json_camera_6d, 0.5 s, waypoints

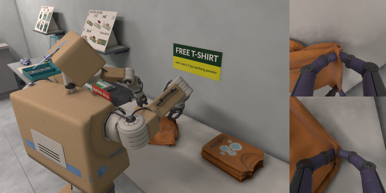R 176 134 1359, -8 62 78, 88 -32 34, 1, tips 0 -11 145, 0 7 143. L 18 115 1412, 35 83 43, 30 -53 79, 0, tips 0 10 145, 0 -7 144. Base. Camera 1579, -5 -90 -44
{"right": {"position": [0.176, 0.134, 1.359], "rotation": [-0.464, -0.718, 0.519, 0.882, -0.321, 0.344], "gripper": 0.001, "thumb": [0.000, -0.011, 0.145], "index": [0.000, 0.007, 0.143]}, "left": {"position": [0.018, 0.115, 1.412], "rotation": [-0.889, 0.144, 0.434, 0.300, -0.532, 0.791], "gripper": 0.000, "thumb": [0.000, 0.010, 0.145], "index": [0.000, -0.007, 0.144]}, "base": [0.000, 0.000, 0.000]}

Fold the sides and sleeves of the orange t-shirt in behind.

{"right": {"position": [0.176, 0.135, 1.359], "rotation": [-0.464, -0.716, 0.521, 0.882, -0.321, 0.344], "gripper": 0.050, "thumb": [0.000, -0.034, 0.146], "index": [0.000, 0.033, 0.146]}, "left": {"position": [0.018, 0.114, 1.412], "rotation": [-0.889, 0.145, 0.434, 0.299, -0.533, 0.792], "gripper": 0.050, "thumb": [0.000, 0.034, 0.146], "index": [0.000, -0.034, 0.147]}, "base": [0.000, 0.000, 0.001]}
